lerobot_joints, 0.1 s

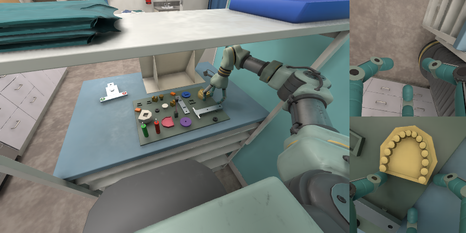R joints 87 55 -86 73 -114 106 -106, 552 -389 21, 0 21 -98, 1 -98 -21, 76, tips 0 -43 147, 38 30 146, -36 31 146. L joints 131 92 -103 111 -149 158 -92, 301 518 157, 0 0 -100, 72 -70 0, 50, tips 0 33 147, 29 -16 147, -29 -16 147. Torso joints 303. Base. Head -18 48. Camera 99 -25 466, 64 -20 -74, -30 -95 0
{"right_j1.pos": 87.4, "right_j2.pos": 54.6, "right_j3.pos": -86.0, "right_j4.pos": 73.4, "right_j5.pos": -114.4, "right_j6.pos": 105.8, "right_j7.pos": -105.8, "right_grip.pos": 54, "right_thumb_x.pos": 0.0, "right_thumb_y.pos": -42.8, "right_thumb_z.pos": 146.6, "right_index_x.pos": 37.8, "right_index_y.pos": 29.5, "right_index_z.pos": 146.5, "right_middle_x.pos": -36.2, "right_middle_y.pos": 30.9, "right_middle_z.pos": 145.9, "left_j1.pos": 130.8, "left_j2.pos": 91.6, "left_j3.pos": -102.6, "left_j4.pos": 110.8, "left_j5.pos": -149.4, "left_j6.pos": 158.4, "left_j7.pos": -91.6, "left_grip.pos": 35, "left_thumb_x.pos": 0.0, "left_thumb_y.pos": 32.9, "left_thumb_z.pos": 146.6, "left_index_x.pos": 28.6, "left_index_y.pos": -16.4, "left_index_z.pos": 146.7, "left_middle_x.pos": -28.6, "left_middle_y.pos": -16.4, "left_middle_z.pos": 146.7, "t1.pos": 302.6, "forward.pos": 0.0, "left.pos": 0.0, "turn_left.pos": 0.0, "pan.pos": -17.5, "tilt.pos": 47.9}

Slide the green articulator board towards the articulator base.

{"right_j1.pos": 85.5, "right_j2.pos": 52.2, "right_j3.pos": -83.8, "right_j4.pos": 78.5, "right_j5.pos": -113.2, "right_j6.pos": 104.0, "right_j7.pos": -98.0, "right_grip.pos": 41, "right_thumb_x.pos": 0.0, "right_thumb_y.pos": -43.0, "right_thumb_z.pos": 146.6, "right_index_x.pos": 35.8, "right_index_y.pos": 12.5, "right_index_z.pos": 146.5, "right_middle_x.pos": -35.2, "right_middle_y.pos": 14.9, "right_middle_z.pos": 146.9, "left_j1.pos": 130.8, "left_j2.pos": 91.6, "left_j3.pos": -102.6, "left_j4.pos": 110.6, "left_j5.pos": -149.3, "left_j6.pos": 158.3, "left_j7.pos": -91.6, "left_grip.pos": 35, "left_thumb_x.pos": 0.0, "left_thumb_y.pos": 32.8, "left_thumb_z.pos": 146.6, "left_index_x.pos": 28.5, "left_index_y.pos": -16.2, "left_index_z.pos": 147.0, "left_middle_x.pos": -28.4, "left_middle_y.pos": -16.2, "left_middle_z.pos": 147.0, "t1.pos": 302.5, "forward.pos": 0.0, "left.pos": -0.1, "turn_left.pos": 0.0, "pan.pos": -17.5, "tilt.pos": 47.9}
